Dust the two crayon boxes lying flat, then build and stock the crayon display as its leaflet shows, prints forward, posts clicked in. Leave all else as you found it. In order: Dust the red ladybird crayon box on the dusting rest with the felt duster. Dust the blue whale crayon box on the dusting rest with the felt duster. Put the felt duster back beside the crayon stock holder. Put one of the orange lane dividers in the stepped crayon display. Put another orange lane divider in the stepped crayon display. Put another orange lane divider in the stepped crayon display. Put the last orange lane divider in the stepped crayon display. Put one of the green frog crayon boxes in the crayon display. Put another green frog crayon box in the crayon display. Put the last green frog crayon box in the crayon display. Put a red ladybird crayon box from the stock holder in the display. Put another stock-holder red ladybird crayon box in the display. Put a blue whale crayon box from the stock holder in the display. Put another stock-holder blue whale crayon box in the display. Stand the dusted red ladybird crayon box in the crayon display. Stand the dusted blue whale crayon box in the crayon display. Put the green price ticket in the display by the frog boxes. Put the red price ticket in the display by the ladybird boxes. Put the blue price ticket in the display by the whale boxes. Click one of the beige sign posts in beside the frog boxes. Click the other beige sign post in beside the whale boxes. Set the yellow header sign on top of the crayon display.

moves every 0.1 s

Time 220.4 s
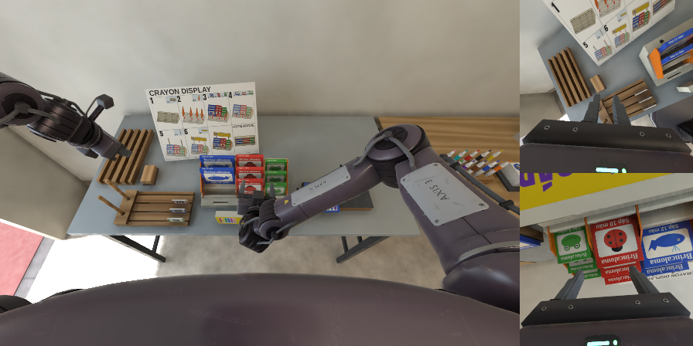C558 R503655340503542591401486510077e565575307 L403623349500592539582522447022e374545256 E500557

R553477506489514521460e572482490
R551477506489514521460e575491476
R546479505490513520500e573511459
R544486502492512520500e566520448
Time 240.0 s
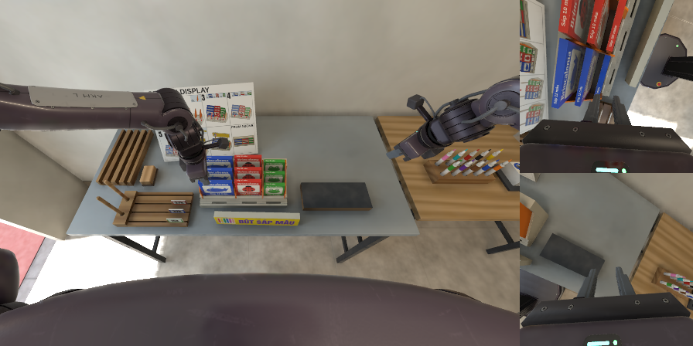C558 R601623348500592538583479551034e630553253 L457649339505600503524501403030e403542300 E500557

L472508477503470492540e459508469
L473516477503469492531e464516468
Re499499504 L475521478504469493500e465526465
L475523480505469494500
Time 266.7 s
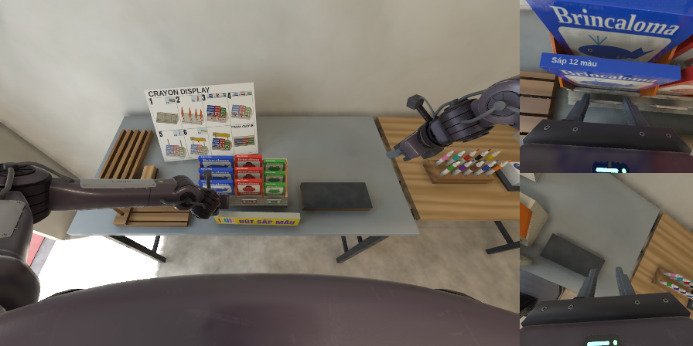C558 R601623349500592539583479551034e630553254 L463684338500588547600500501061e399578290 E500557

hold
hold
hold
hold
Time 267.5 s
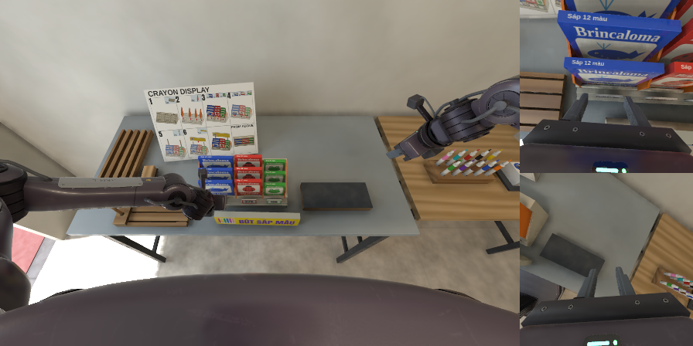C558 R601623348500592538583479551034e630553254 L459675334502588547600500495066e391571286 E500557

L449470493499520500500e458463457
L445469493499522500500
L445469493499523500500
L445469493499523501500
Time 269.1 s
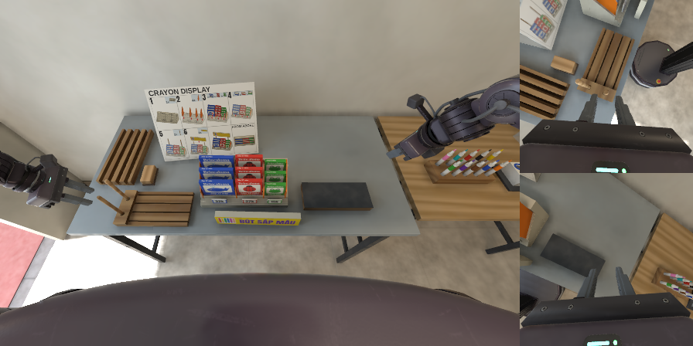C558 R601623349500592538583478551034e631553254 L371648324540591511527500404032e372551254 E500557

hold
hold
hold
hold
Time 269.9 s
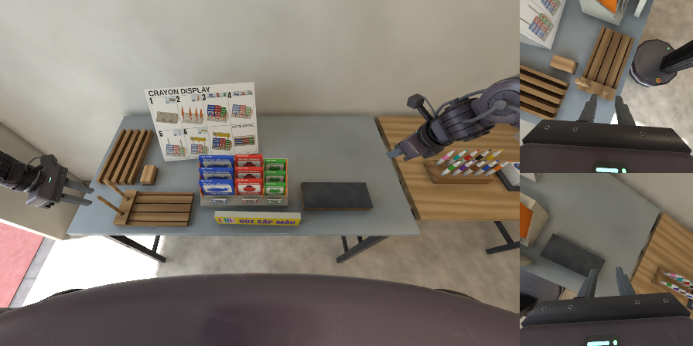C558 R601623349500592538583478551034e631553254 L371648324540591511527500404032e372551254 E500557

hold
hold
hold
L505508501
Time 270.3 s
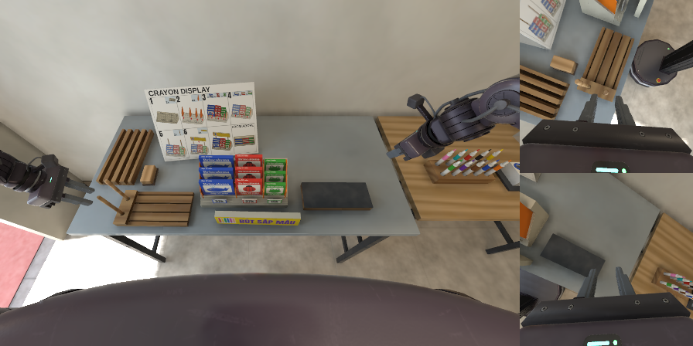C558 R601623349500592539583478551034e631553254 L372649324540591511527500404032e372551254 E500557

L509516503
L510518502
L508517501
L508515501
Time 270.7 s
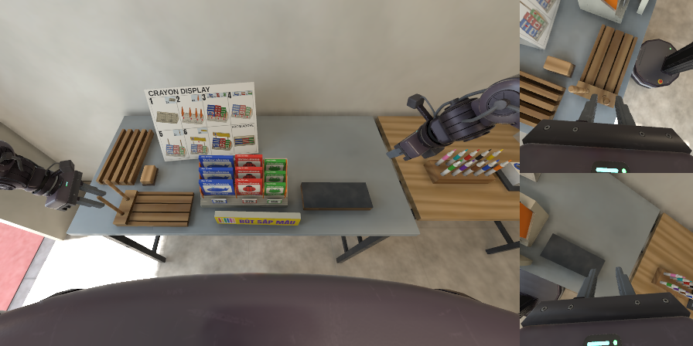C558 R601623349500592538583478551034e631553254 L376657326540591510527499404032e373553257 E500557

L507513501
L504508500
hold
hold
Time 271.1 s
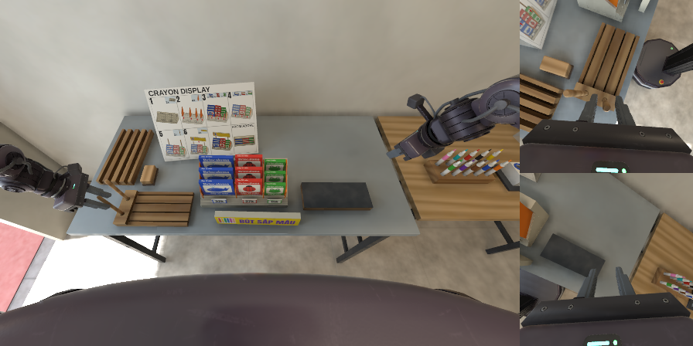C558 R601623349500592539583478551034e631553254 L377660326540591510527499404032e373554259 E500557

L500499499501500501468
hold
L501499499500500500500
hold
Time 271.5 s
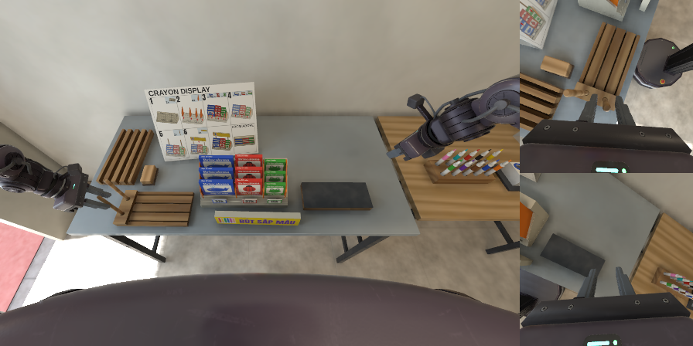C558 R601623349500592539583478551034e631553254 L377660326539591511527500404031e373554258 E500557

L501499499
hold
hold
hold
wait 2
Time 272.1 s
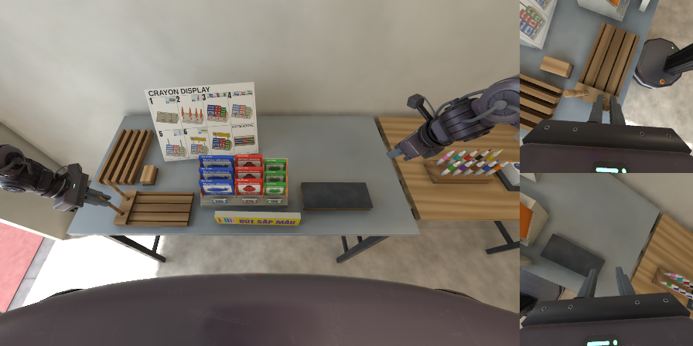C558 R601623349500592539583478551034e631553254 L377660326539591511527500404011e373554258 E500557

L501486499
L504474502
L515473513
L529478526
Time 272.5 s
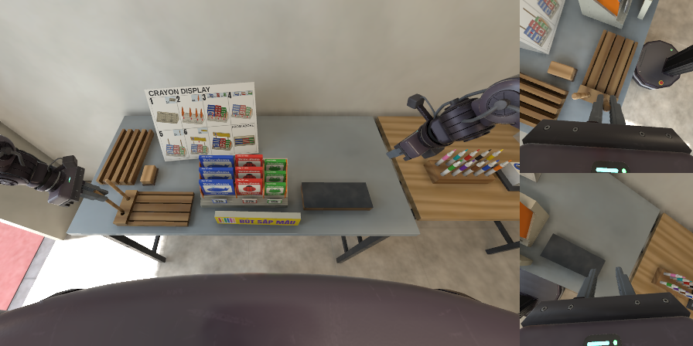C558 R601623349500592539583478551034e631553254 L380652329539591511527500404011e373552257 E500557

L539481536
L543483541
L544483542
L544482541e517496537
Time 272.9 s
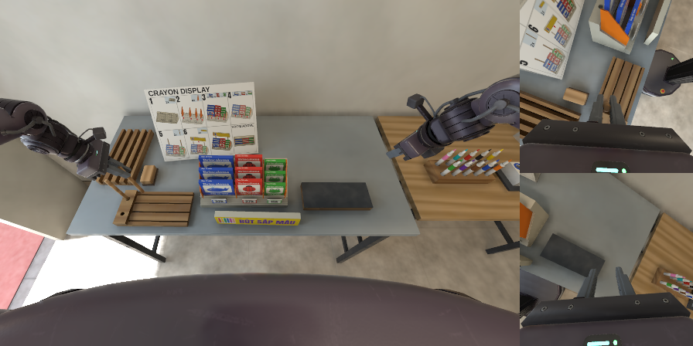C558 R601623349500592538583478551034e631553254 L398644346539591511527500404011e377552268 E500557

L544482540e520495539
L544482540e525497539
L545482541e529497541
L545483541
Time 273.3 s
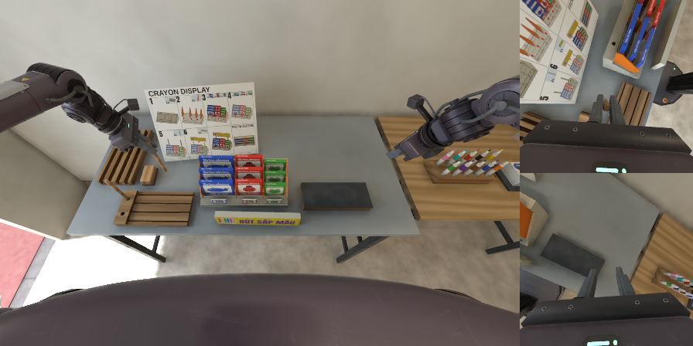C558 R601623348500592539583478551034e631553254 L417637365539591511527500404011e387550285 E500557

L547484537
L551486531
L556489521
L560492510
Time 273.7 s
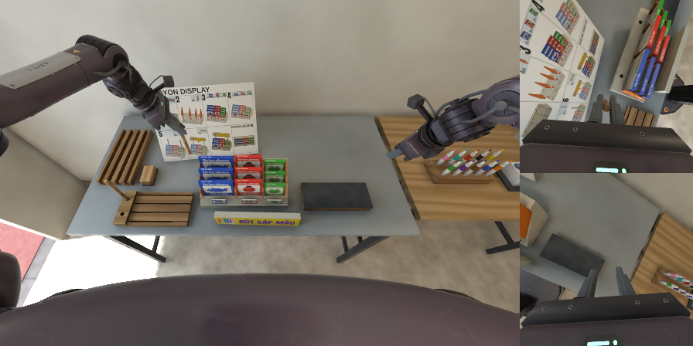C558 R601623348500592538583479551034e630553253 L440631379539591510527500404011e401549298 E500557

L562495500
L562498493e520502512
L562499490e521502513
L561499491e526505513
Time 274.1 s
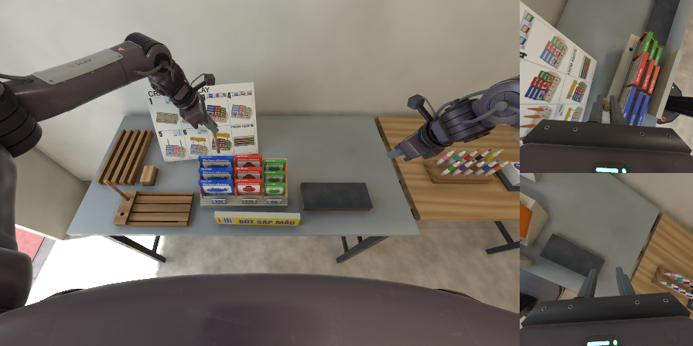C558 R601623348500592539583478551034e630553253 L465630378539591511527500404011e409550303 E500557

L561500491e530504514
L559499491
L554499491
L549499492
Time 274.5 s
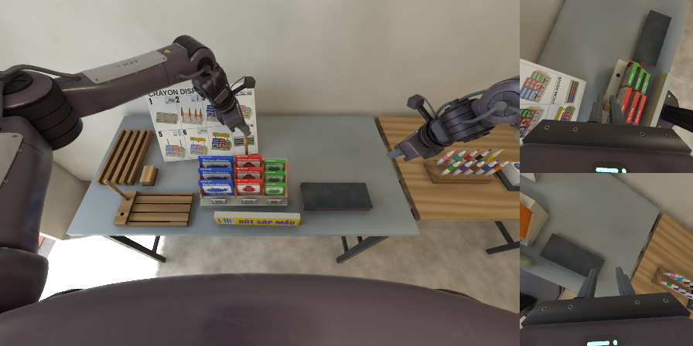C558 R601623348500592538583479551034e630553253 L495630374539591511527500404011e422551309 E500557

L543499493
L537499494
L529502495
L521504496
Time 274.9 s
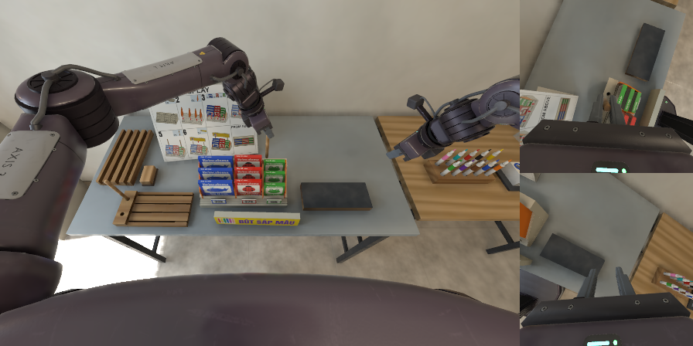C558 R601623348500592539583479551034e630553253 L512631372539591511527500404011e433553311 E500557

L511507497
L503508497
L499505498
hold
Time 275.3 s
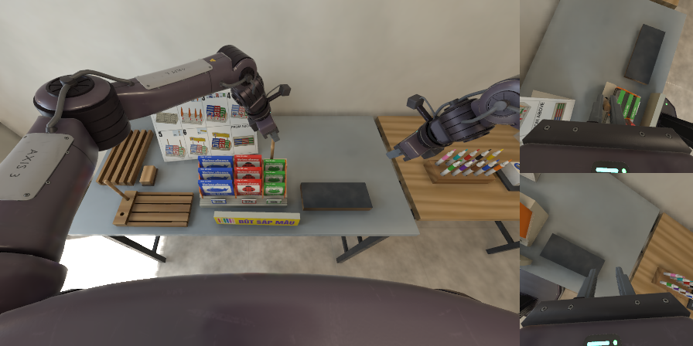C558 R601623348500592538583479551034e630553253 L515634372539591511527500404011e436555312 E500557

hold
hold
hold
hold
L498499498
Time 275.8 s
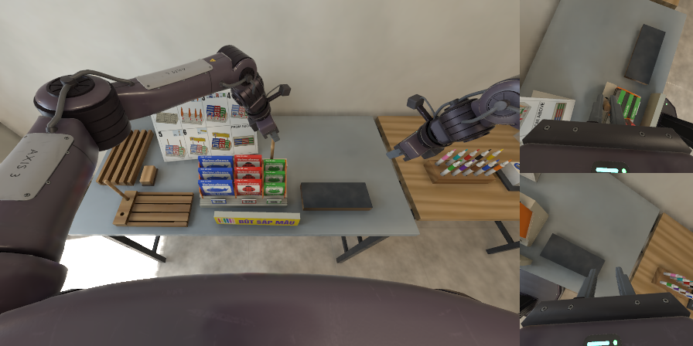C558 R601623348500592539583479551034e630553253 L515634372539591511527500404011e436555312 E500557

L497499498
hold
hold
hold
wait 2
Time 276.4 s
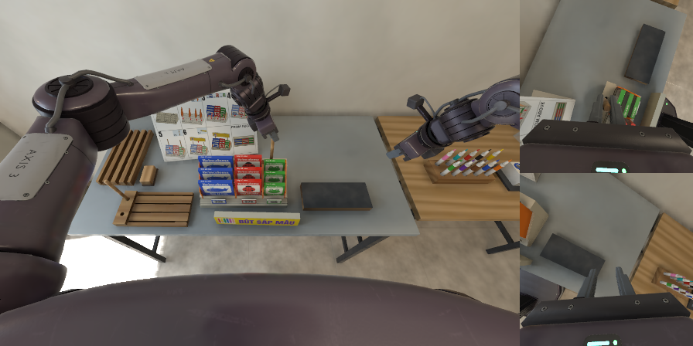C558 R601623348500592539583479551034e630553253 L515634372539591511527500404011e436555312 E500557

hold
L500502496501500499500
L501506494
L501510495
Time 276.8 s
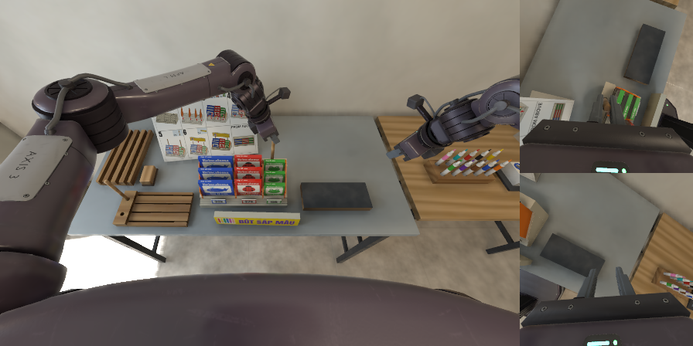C558 R601623348500592539583479551034e630553253 L516636371540591511527500404011e435556311 E500557

L500513498
L499515499
L499514498e505505499
L499512498e506504499
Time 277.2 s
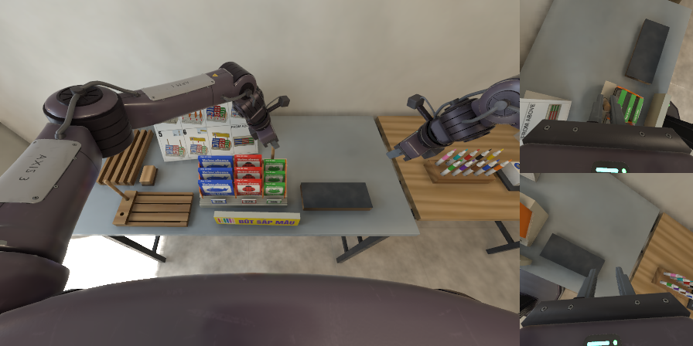C558 R601623348500592538583479551034e630552253 L516642370540591511527500404011e436559311 E500557

L499510499e506505499
L498510498e506506499
L498513498e506508499
L498513498500500500500e505506500
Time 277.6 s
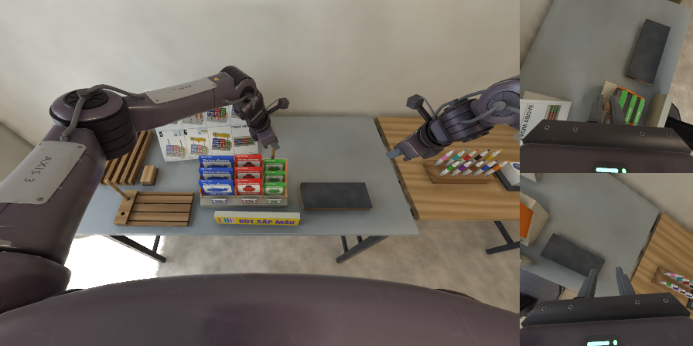C558 R601623349500592539583478551034e630553255 L516644372541590512527500404011e437560312 E500557

L498512498
L498507498
L498502498
L498499498
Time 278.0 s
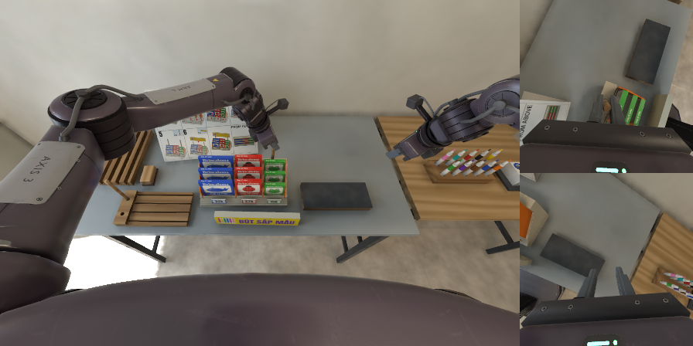C558 R601623349500592538583479551034e630553254 L516644371541590512527500404011e436560311 E500557

L498496498
L498495498
hold
hold
L498496498500500500519
